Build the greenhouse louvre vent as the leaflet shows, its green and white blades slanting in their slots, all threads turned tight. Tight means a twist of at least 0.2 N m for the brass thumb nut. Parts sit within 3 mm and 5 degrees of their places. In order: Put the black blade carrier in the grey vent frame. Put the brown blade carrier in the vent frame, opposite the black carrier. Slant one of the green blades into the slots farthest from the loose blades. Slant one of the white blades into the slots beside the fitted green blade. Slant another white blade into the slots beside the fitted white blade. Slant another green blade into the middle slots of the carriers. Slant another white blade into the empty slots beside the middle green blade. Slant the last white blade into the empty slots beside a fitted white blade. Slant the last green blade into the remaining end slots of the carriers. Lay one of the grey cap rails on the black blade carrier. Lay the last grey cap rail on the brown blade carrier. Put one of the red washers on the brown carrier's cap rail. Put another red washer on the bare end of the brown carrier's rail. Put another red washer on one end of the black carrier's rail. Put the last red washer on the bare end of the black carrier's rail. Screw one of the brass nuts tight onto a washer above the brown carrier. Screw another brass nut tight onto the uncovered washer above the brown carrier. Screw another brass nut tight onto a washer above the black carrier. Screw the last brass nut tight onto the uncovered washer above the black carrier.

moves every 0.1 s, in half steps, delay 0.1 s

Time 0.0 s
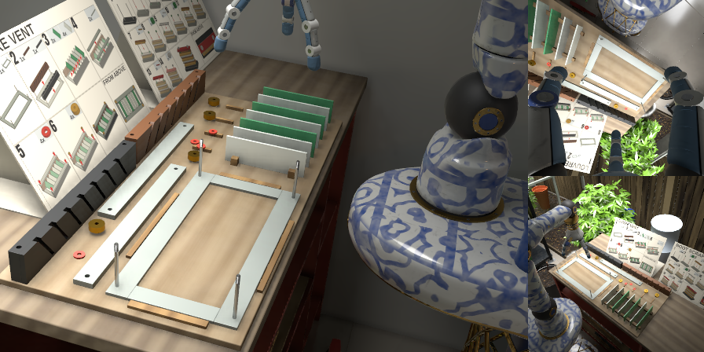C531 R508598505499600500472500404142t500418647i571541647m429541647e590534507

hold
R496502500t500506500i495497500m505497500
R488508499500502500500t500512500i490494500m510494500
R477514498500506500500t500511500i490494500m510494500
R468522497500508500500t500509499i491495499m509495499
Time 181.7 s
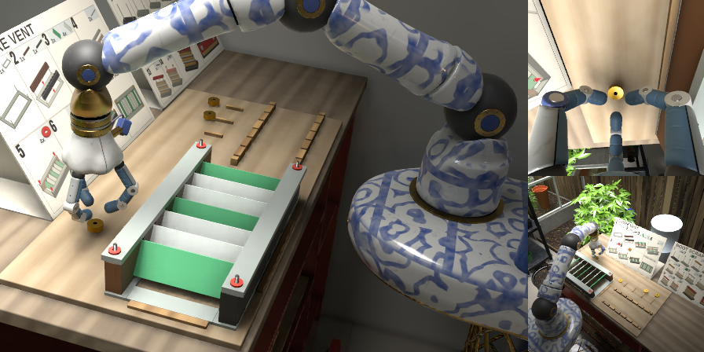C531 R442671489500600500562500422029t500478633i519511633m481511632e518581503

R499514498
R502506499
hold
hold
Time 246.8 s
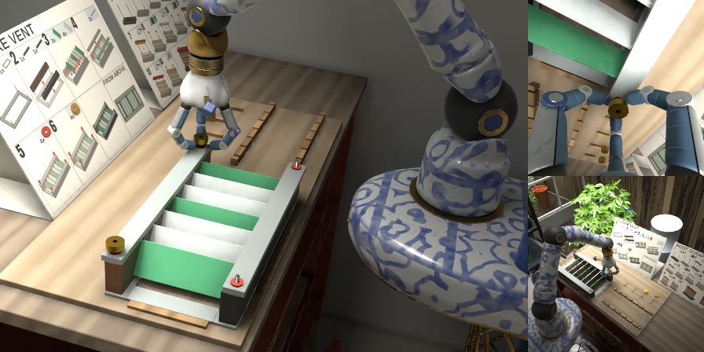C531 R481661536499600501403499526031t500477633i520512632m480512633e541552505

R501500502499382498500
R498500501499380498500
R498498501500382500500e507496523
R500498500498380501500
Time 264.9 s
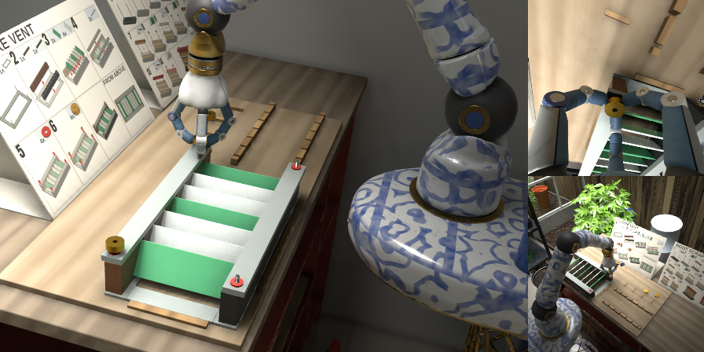C531 R481662537499600500588501452024t500478633i516509633m483510633e546551526

R500500500500568500500t500511494i491495493m512493492
R500500500500594500500t500509495
R500498500500608500500t500508496i491496494m511492492
R501498502502614499500t500509495i489495493m512490491
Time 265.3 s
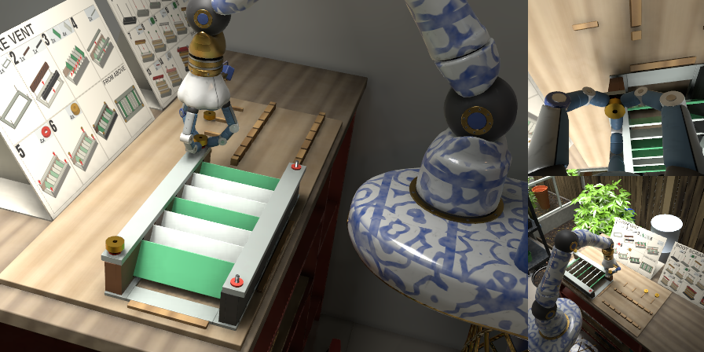C531 R481662537499600500550501413020t500481632i515507631m484511632e546551523

R501498502502614499500t500510495i487495492m513489490
R501498502500610500500t500510494i486494491m514488489e492500468
R501498502500590500500
R501498502499570498500
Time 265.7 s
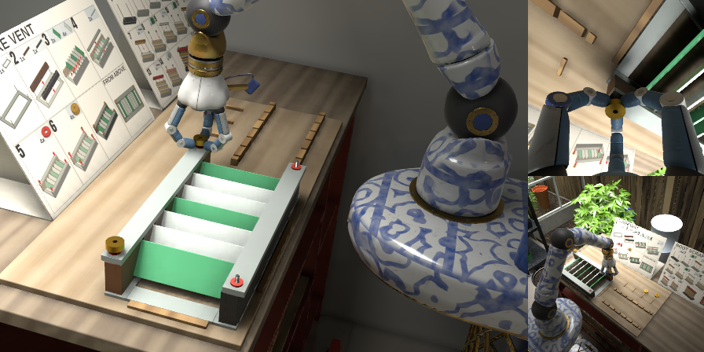C531 R481662537499600501473500404019t500482632i515508631m484511632e544551517

R502498504499558498500
R504498503500558500500
R504498503500558500500
R501498502500556500500
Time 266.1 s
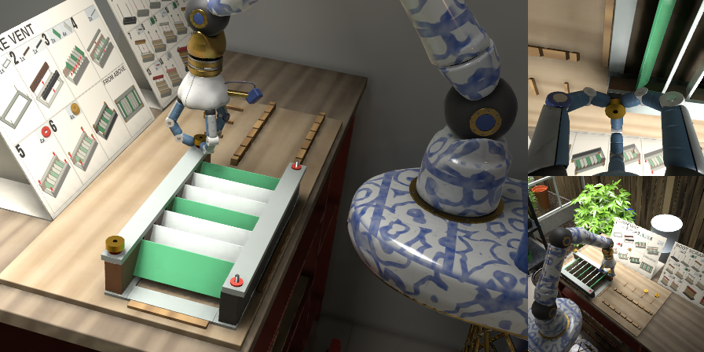C531 R481662537499600501434500425019t500482632i515508631m484511632e543551514

R501498502500556500500
R501498502500558500500i486495491m514487489
R501498502500558500500
R501498502500556500500
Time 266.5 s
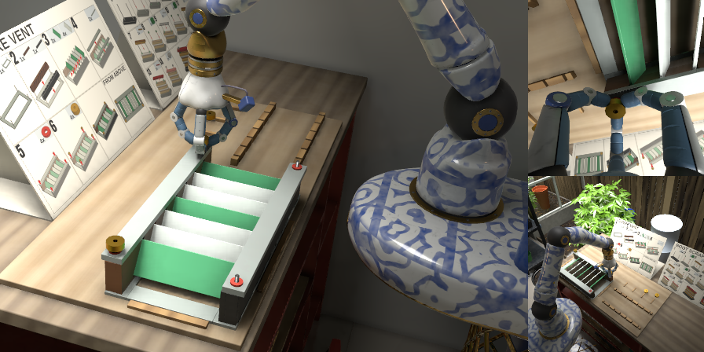C531 R481662537500600500409500458019t500482632i515508631m485510632e542551511

R503498501500558500500
R503498501500558500500
R503498501500558500500e495504480
R501498502500556500500i485496490m513486488
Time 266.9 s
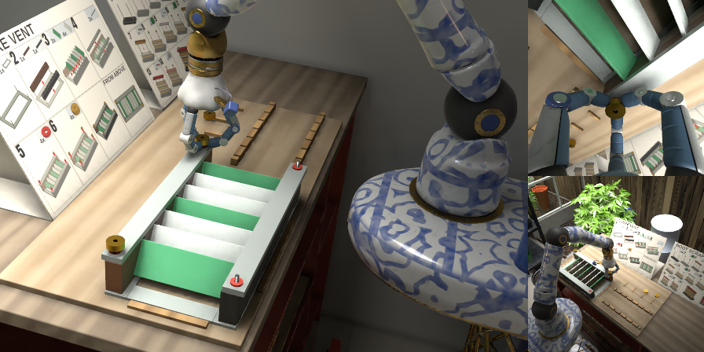C531 R481662537500600500400500499019t500482632i515507631m485511632e542552509

R500498500500556500500
R503498501500558500500
R503498501500558500500
R502498499500558500500
